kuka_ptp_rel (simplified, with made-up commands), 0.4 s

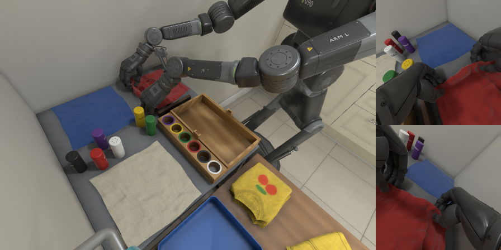R joints 43 12 -19 42 47 -41 -32, 661 -201 29, 14 12 -98, 91 38 17, 14, tips 15 33 125, 21 61 125, 4 61 125, -13 61 122, -28 64 109. L joints 61 -5 -85 39 38 -48 87, 605 -74 29, -2 -35 -94, -94 -32 14, 14, tips 15 -32 125, 21 -61 125, 4 -61 125, -12 -62 122, -28 -64 109. Torso joints 398. Base. Camera 675 500 608, -25 -57 -78, -95 30 8

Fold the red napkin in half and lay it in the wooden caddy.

R: PTP_REL {A1 0.31, A2 0.26, A3 -0.19, A4 1.47, A5 -0.90, A6 -1.26, A7 1.64}
R: GRIP(21.8)
R: SET_thumb({thumb_x -0.2, thumb_y -3.1, thumb_z 0.0})
R: SET_index({index_x 0.0, index_y 3.2, index_z 0.0})
R: SET_middle({middle_x 0.0, middle_y 3.0, middle_z 0.0})
R: SET_ring({ring_x 0.0, ring_y 4.3, ring_z 0.0})
R: SET_little({little_x -0.1, little_y 4.2, little_z 0.0})
L: PTP_REL {A1 0.81, A2 0.41, A3 0.58, A4 0.92, A5 0.50, A6 -1.06, A7 -0.54}
L: GRIP(21.8)
L: SET_thumb({thumb_x -0.2, thumb_y 3.9, thumb_z 0.0})
L: SET_index({index_x 0.0, index_y -4.3, index_z 0.0})
L: SET_middle({middle_x 0.0, middle_y -3.0, middle_z 0.0})
L: SET_ring({ring_x 0.0, ring_y -4.1, ring_z 0.0})
L: SET_little({little_x 0.1, little_y -4.2, little_z 0.0})
